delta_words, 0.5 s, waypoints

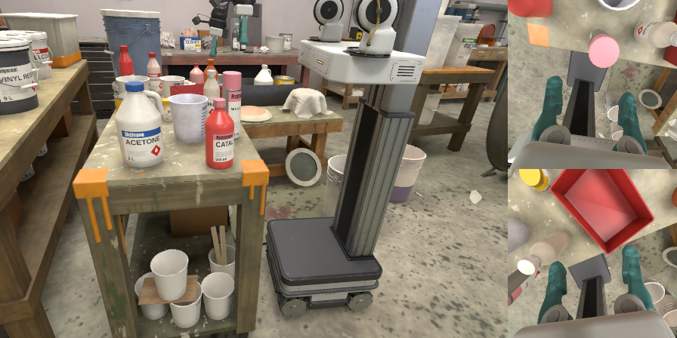R -151 153 1267, -17 99 0, -5 -1 100, 72. L -31 77 991, 0 100 0, -14 0 99, 72. Camera 1190, 2 46 89, 100 -5 0

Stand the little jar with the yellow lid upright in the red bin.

R left 146 down 75 near 97 tipnear 1 cw 5 tipleft 10 L right 0
